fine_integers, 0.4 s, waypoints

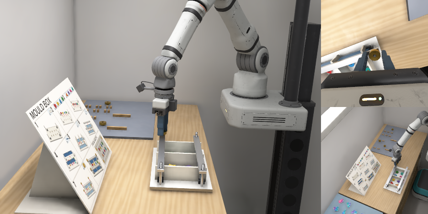R 432 381 84, 0 0 -100, -27 -96 0, 36. Base. Camera 431 1721 537, 1 -96 -27, -100 -2 4
43227,38132,8399,31113,-4308,-49,3602,0,0,0

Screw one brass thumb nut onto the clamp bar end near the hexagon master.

43234,38121,8354,30982,-5446,39,2304,21,1,0
